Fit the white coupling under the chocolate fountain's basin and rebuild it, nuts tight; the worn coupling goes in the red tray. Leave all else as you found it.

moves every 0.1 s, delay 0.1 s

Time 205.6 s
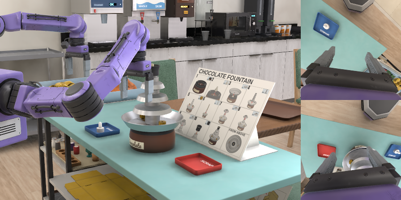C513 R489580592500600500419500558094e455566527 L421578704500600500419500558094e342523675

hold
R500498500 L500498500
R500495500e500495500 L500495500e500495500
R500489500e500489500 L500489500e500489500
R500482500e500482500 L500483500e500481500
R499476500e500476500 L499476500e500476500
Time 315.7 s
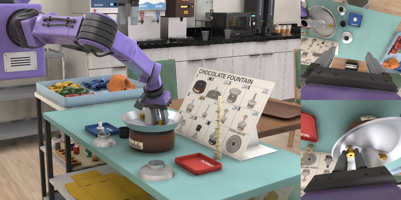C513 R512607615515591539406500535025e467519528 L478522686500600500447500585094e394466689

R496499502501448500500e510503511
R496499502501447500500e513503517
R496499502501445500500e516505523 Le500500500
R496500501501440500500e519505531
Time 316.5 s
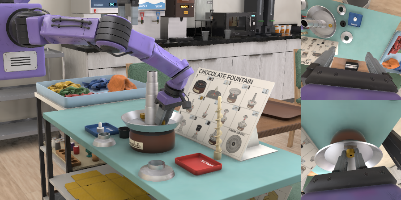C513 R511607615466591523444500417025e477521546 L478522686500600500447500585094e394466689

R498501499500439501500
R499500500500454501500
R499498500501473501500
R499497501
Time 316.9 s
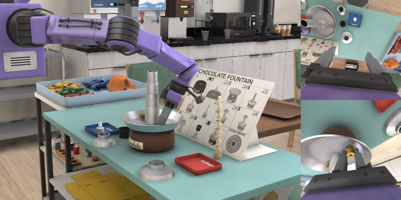C513 R510607614458591500498499400025e481522558 L478522687500600500447500585094e394466689

R499497501501496500500
hold
hold
hold
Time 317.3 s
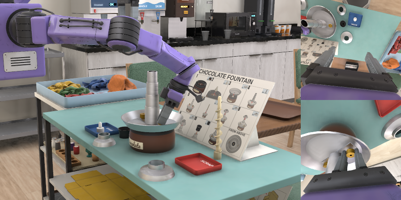C513 R510607614458591499502500400025e481522558 L478522686500600500447500585094e394466689

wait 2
R500498501
R500497500
R500495500
R500493500
R500494500
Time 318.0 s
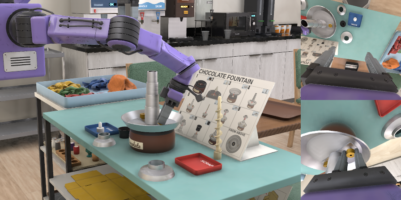C513 R510606614458591499502500400025e481521558 L478522686500600500447500585094e394466689

R500496500
hold
R500499500
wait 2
R500493500
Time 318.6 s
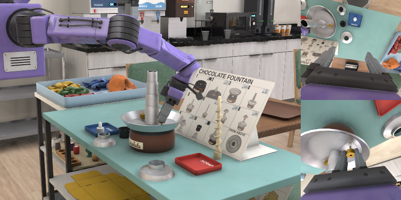C513 R510604614458591499502500400025e481521558 L478522686500600500447500585094e394466689

R500487500
R499481498500503500500e498494490
R497479496500508500500e495494483
R494484490500517501500
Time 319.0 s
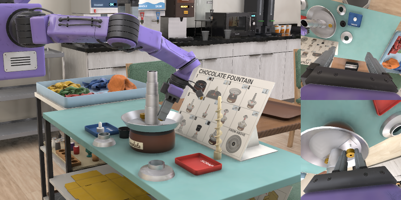C513 R510600614458591500500500400025e481519555 L478522687500600500447500585094e394466689

R491492485500525501500
R488498481500533501500
R487502479500538500500
R487502479500541500500
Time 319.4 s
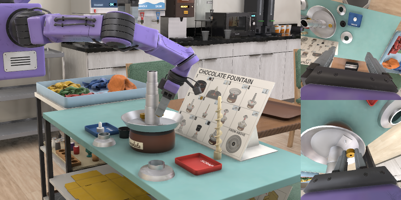C513 R508598609459591512472500404025e476518543 L478522687500600500447500585094e394466689

R487502482501542500500
R487502488501543501500
R487502495501543501500
R487503502500542501500
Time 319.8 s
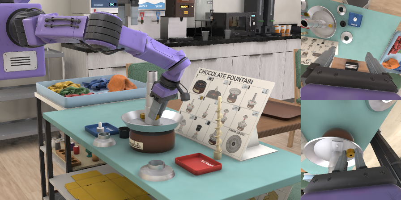C513 R504599604470591529431500428025e466519528 L478522686500600500447500585094e394466689

R488502509500542500500
R488502516500542500500
R488502521500542500500
R487502525501542500500
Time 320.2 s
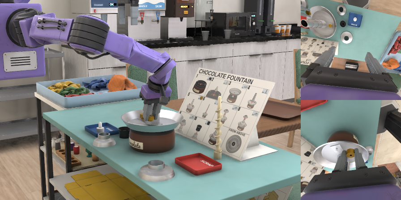C513 R500600607486591540405500468025e460521521 L478522686500600500447500585094e394466689

R488502526501541500500
R489503524501536500500
R491504519501529500500
R494509512501519500500
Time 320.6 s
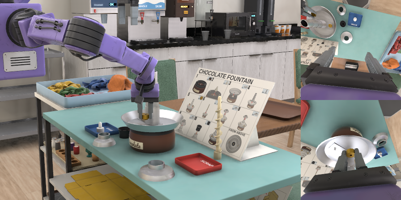C513 R496601614505591542401500511025e459521521 L478522686500600500447500585094e394466689

R497512506
R498511502500504500500
hold
R500502500
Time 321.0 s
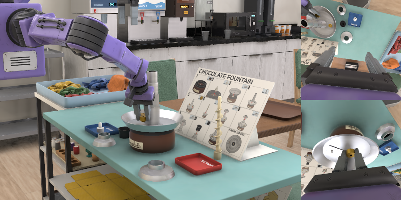C513 R495604617510590542403500523025e461521522 L478522686500600500447500585094e394466689

hold
hold
R500503500
R500506500
R500511500
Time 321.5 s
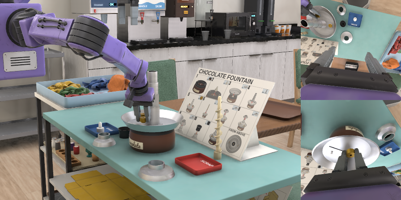C513 R495605617510590541403500523025e461521523 L478522686500600500447500585094e394466689

R500512501
R500512500e502504504
R500509500500501500515
hold
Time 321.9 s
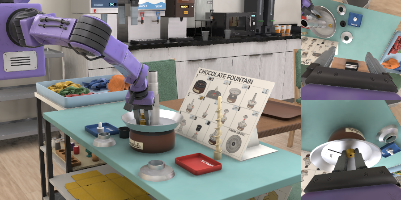C513 R495609617510591541403500523026e463522524 L478522687500600500447500585094e394466689

hold
hold
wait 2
R499495498
R498488495
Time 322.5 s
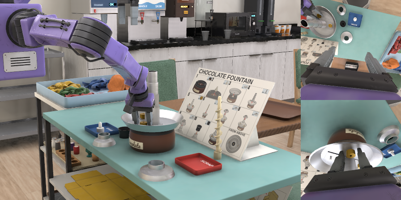C513 R495609617510591541403500524040e462522524 L478522687500600500447500585094e394467689

R497476490
R495468487499500500500
R489466491497502502500
R482472500494504504500
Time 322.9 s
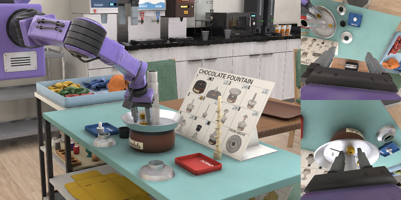C513 R494602614511591541403500524040e456522519 L478522686500600500447500585094e394467689

R472481515490507507500
R463490528485510509500
R457496538482513511500
R455498543479515513500e555478572
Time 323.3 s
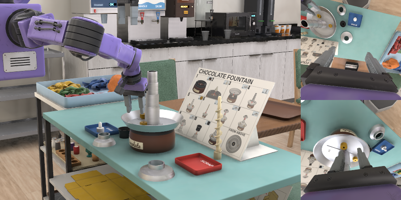C513 R485596618506595530405496532040e465518527 L478521686500600500447500585094e394467689

R463497545477516514500e551475585
R474497545476517516500e542476593
R495496542475518516500e530478593
R516495538475519516500e519485587
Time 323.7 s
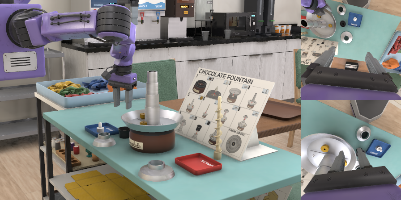C513 R474595632493600504414492551040e480511555 L478522686500600500447500585094e394467689

R535494531476518515500e510493577
R548494526478516514500e504503571
R554494521481515513500e499509566
R554495518483513512500e495517566
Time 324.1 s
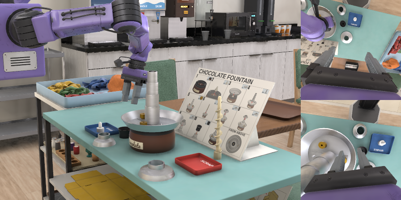C513 R485594642475595480427495568040e483510580 L478522687500600500447500585094e394466689

R545497514486511509500
R533500509490508506500
R518505504494505503500
R507508499
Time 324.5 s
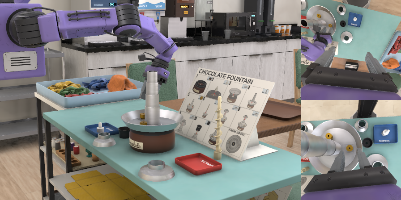C513 R499593647462588470436499577040e480516596 L478522687500600500447500585094e394466689

R501508497
hold
R500503498500500500500
hold
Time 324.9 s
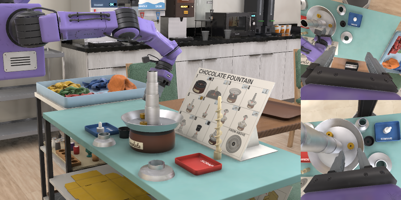C513 R500595646461587469437500578040e480517597 L478522686500600500447500585094e394466689

R500501500
hold
hold
R498503499
R495508497
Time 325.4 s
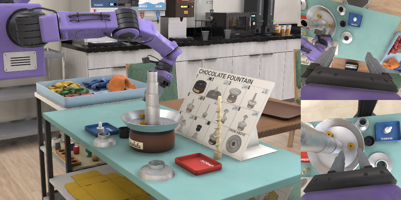C513 R500595646461587469437500578040e480517597 L478522686500600500447500585094e394466689

R491517493
R488525490
R487528489
R488526490
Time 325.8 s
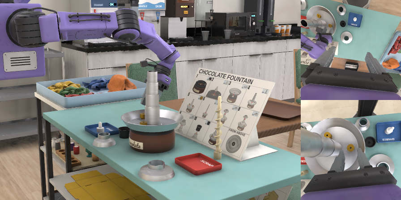C513 R497601644461587469437500578040e481519594 L478522687500600500447500585094e394466689

R490521492e502509493
R492515495e502509496
hold
hold
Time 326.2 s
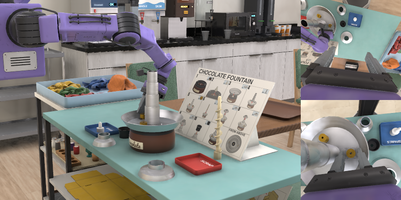C513 R494608642461587469437500578040e481521593 L478522686500600500447500585094e394466689

hold
R500500500500500500478
hold
hold
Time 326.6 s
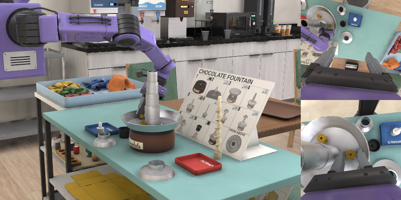C513 R494608642461587469437500578027e481522592 L478522686500600500447500585094e394466689

hold
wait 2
R500500500500488500500
R501499500500476500500
R501499500500458500500e496499513
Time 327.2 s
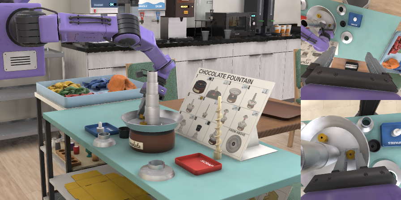C513 R494608642464587465430500571027e481521594 L478522686500600500447500585094e394466689

R502499500500446500500
R502499500500438500500e498499507
R502499501500435500500
R502499501499435500500e502498493 Le500500500
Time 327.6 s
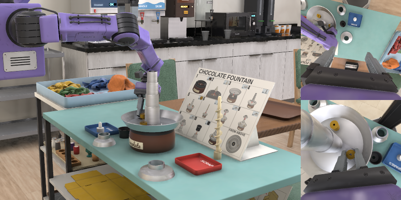C513 R494608641493587451401500515027e480521596 L478522687500600500447500585094e394466689

R502499501499436500500
R502499501499438500500e504500479
R501499501500440500500
R501499501500441500500e506503467
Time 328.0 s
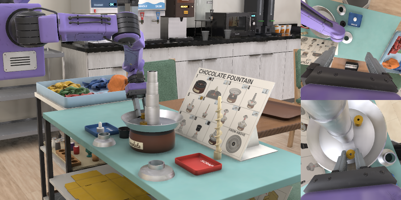C513 R495608642527587458416500446027e482520591 L478522687500600500447500585094e394466689

R501499501500442500500
R502499501500443500490e505504458 Le500499500
R502499501500445500500
R502499501500450500500e501503455
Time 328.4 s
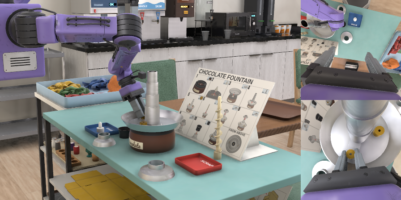C513 R495608642547587483466500406025e483521578 L478521686500600500447500585094e394466689

R502499501500461500511
R501499501500486500500
R500500500500514500500e500501513
R498500499500542500500
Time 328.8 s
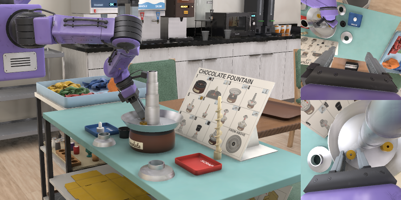C513 R495608642550587496491500400036e483522572 L478522686500600500447500585094e394467689

R498500500500561500500e498499549
R498499499499571500500
R498499500499576500500e493497549
R498499499499577500500
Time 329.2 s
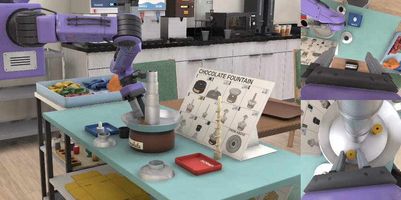C513 R495608642534587464428500431036e482521588 L478522687500600500447500585094e394466689

R497500499500577500500e493500533
R498499500500577500500 Le500498500
R498499501500577500500e496504512
R497499501500577500500
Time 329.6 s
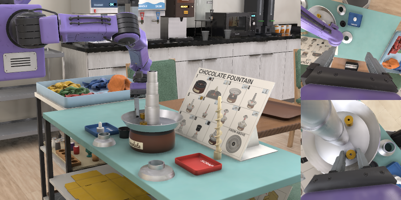C513 R494608641495587450401500511036e480521597 L478521687500600500447500585094e394466689

R497501500500574500500e503506489
R498500500500565500500
R499500500500551500481
R499499500500522500500
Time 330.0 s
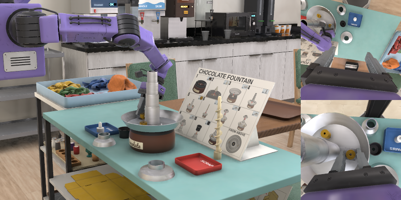C513 R494608642462587467435501576026e481522593 L478522686500600500447500585094e394466689

R500499500500493500500
R501499499500464500500e497501512 Le500500501
R501499500500445500500
R502499500500434500500e497500511 Le500500502
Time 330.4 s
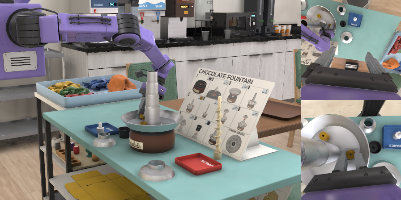C513 R494608641471587460420500559025e481522595 L478522687500600500447500585094e394466690

R502499500500430500500
R502499501500430500500e501498496
R502499501500431500500
R502499501500434500500e505499480
